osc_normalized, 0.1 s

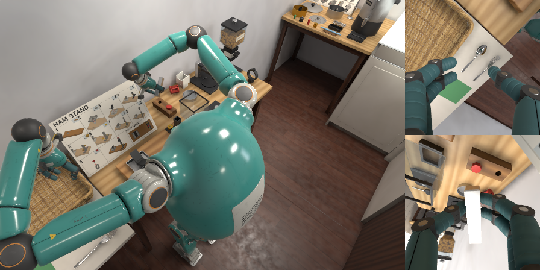R 469 -164 224, 7 -55 -83, 91 38 -17, 14, tips 0 -15 145, 12 16 146, -12 17 146. L 295 383 303, 1 0 -100, -79 -61 0, 44, tips 0 31 146, 12 -30 147, -12 -30 147. Base. Camera -301 387 1059, 40 -47 -79, -73 -68 4

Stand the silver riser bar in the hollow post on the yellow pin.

[-0.075, 0.011, 0.019, -0.127, 0.179, 0.224, 1.00, 0.000, 0.000, 0.000, 0.000, 0.000, 0.000, 0.000, 0.000, 0.000, 0.000, 0.000, 0.000, 0.000, 0.000, 0.000, 0.30, 0.000, 0.000, 0.000, 0.000, 0.000, 0.000, 0.000, 0.000, 0.000, 0.000, 0.000, 0.000]
